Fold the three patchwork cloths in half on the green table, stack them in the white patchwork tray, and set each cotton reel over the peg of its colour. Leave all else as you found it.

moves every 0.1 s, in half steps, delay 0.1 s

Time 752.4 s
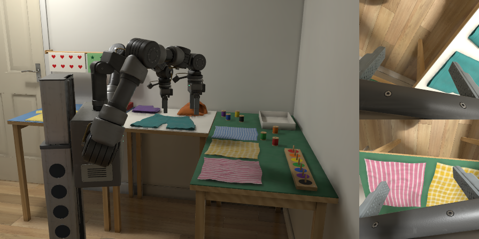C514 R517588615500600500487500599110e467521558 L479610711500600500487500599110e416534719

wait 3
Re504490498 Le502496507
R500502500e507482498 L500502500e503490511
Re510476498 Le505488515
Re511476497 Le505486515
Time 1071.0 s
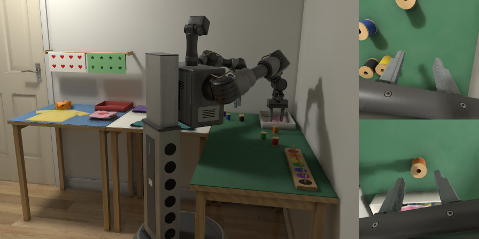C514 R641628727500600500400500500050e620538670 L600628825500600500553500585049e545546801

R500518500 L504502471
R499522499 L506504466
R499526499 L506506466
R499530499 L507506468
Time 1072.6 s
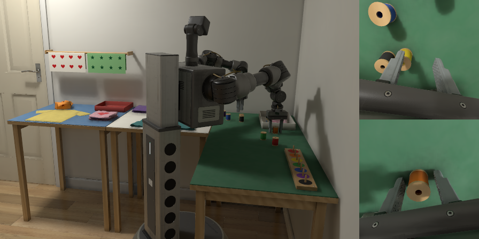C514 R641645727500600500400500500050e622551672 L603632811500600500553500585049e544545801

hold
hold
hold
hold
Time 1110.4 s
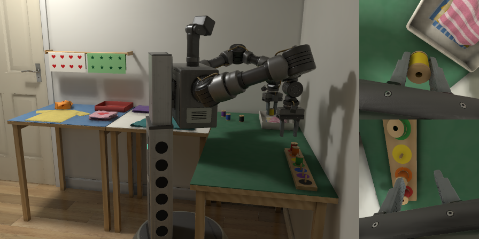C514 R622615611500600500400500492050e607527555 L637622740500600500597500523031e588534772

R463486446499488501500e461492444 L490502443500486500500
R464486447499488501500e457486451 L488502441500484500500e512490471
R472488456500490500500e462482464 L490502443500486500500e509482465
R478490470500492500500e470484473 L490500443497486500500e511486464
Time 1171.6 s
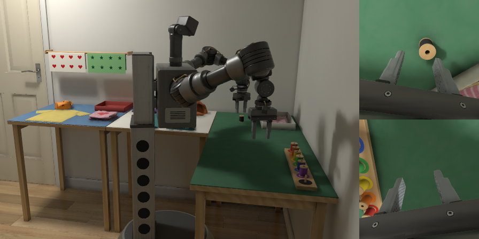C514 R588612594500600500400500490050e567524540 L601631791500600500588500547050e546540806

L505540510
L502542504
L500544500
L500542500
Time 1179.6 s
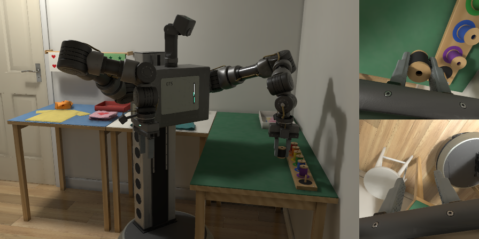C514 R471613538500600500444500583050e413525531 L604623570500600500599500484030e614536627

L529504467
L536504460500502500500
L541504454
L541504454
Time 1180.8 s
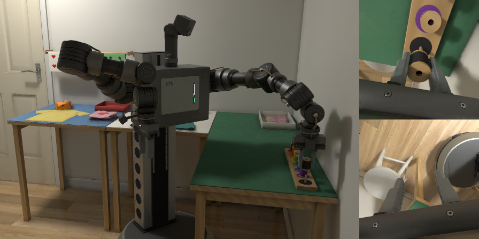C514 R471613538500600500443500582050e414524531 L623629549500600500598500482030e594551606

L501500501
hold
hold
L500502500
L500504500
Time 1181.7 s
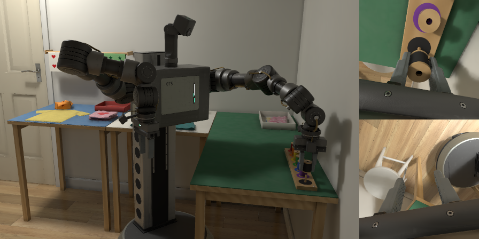C514 R471613538500600500443500582050e413525531 L623630549500600500598500482030e594551606

L501512501
L500512500
L499512499500502500500
L499512499
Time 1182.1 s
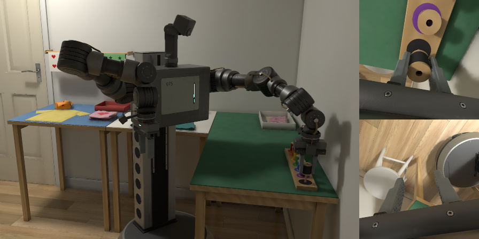C514 R471613538500600500443500582050e413525531 L623633549500600500598500482030e595553606

L500514500
L501514501
L500514503
L499512501
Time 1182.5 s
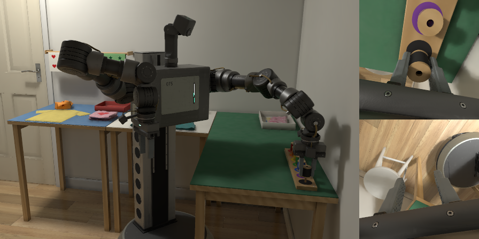C514 R471613538500600500443500582050e413525531 L623636549500600500598500482030e595555606

L500512500
L500512500
L500512500
L500512500
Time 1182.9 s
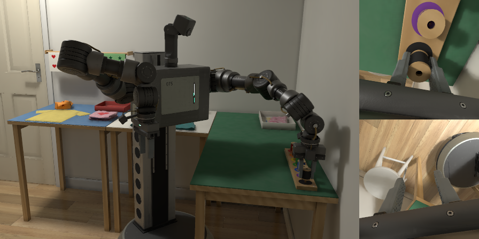C514 R471613538500600500443500582050e413525531 L623638549500600500598500482030e595557606

L500512500
L500514500
L500512500
L500510500
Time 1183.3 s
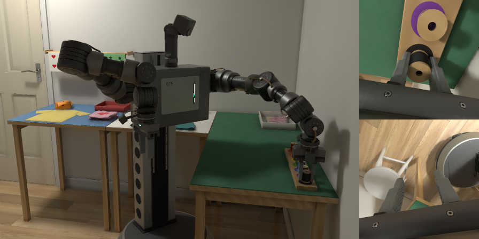C514 R471613538500600500443500582050e413525531 L623641549500600500598500481030e595559606

hold
hold
L500502500500500500520
hold
hold
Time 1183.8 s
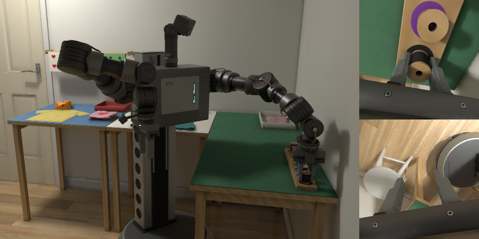C514 R471613538500600500443500582050e414525531 L623641549500600500598500481031e595559605

L500498500
L501484501
L501466501
L500448500e499462504
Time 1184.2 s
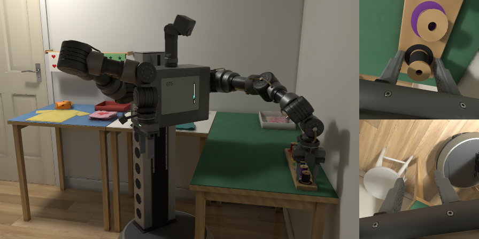C514 R471613538500600500443500582050e413525531 L623639549500600500598500482050e595557606

L497436500e496454504
L496430504e496448507
L495432512e508446515
L489442528e533440535
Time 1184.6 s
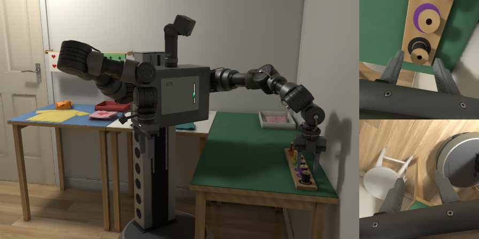C514 R471613538500600500443500582050e413525531 L623626550500600500598500481050e595548607

L481456545e556438555
L474468557
L470474561500500500503
L468478563e553460566
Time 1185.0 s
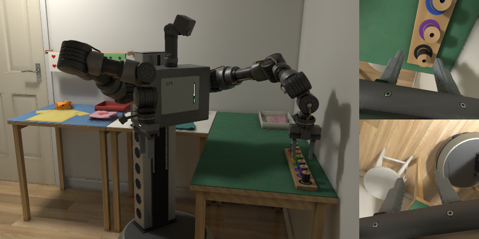C514 R471613538500600500443500582050e413525531 L618619559501600500598499482050e607537619

L468480563501502501500e541456563
L468482563e535460560
L468482566e533468559
L470482564
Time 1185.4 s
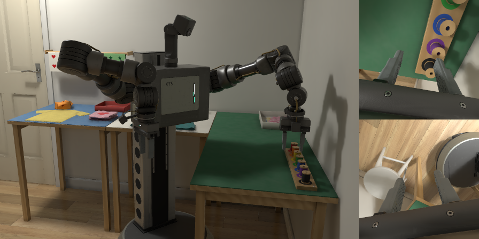C514 R471613538500600500443500582050e413525531 L613616571500600500598500481053e615530631

L470482564
L468480563500502500503e523474552
L468480563e514464550
L468480563e510464549
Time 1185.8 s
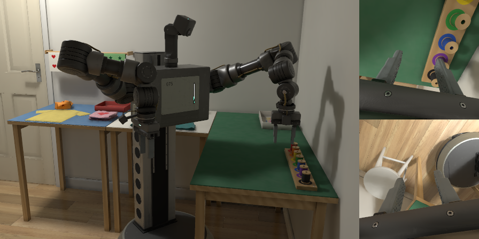C514 R471612538500600500443500582050e413525531 L607612583501600499598499480056e619525641

L471482563501500501500e511474548
L470482564
L471480563
L470480564501502501503
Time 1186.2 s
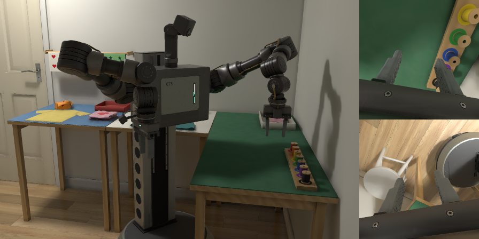C514 R471613538500600500443500582050e413525531 L601608595501600500598499480056e622521651

L470480561
L468482563
L471482560
L476486551e503484535
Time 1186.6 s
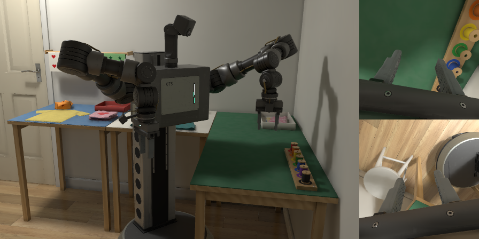C514 R471613538500600500443500582050e413525531 L596605606500600500598500479059e624519657

L484490536
L490494520
hold
hold
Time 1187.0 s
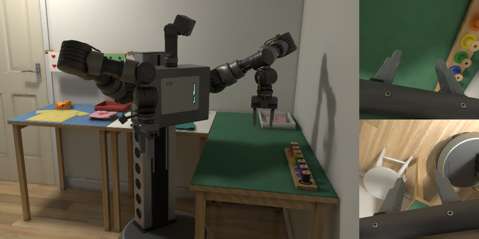C514 R471613538500600500443500582050e413525531 L593603612500600500598500479059e624517662

hold
hold
hold
hold
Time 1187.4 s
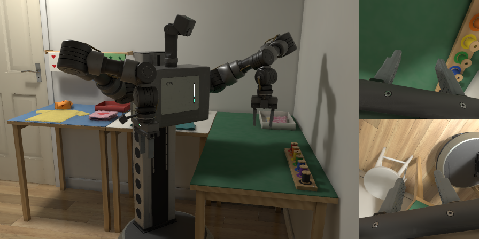C514 R471613538500600500443500582050e413525531 L593603612500600500598500479059e624517663

hold
hold
hold
hold
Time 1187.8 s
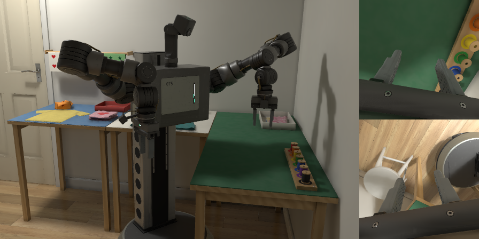C514 R471613538500600500443500582050e413525531 L593603612500600500598500479059e624517662

done
